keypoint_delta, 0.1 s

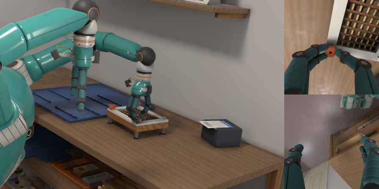R -133 368 1245, 0 100 0, -20 0 98, 126, tips 0 -75 146, 12 74 147, -12 74 147. L 49 553 1701, 0 100 0, 70 0 71, 15, tips 0 16 145, 12 -15 146, -12 -16 146. Base. Camera 637, 3 26 96, 99 -11 0

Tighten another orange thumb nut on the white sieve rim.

R500500500 L501499499495500482505500518t500471484i500522490m500525489 B500500500
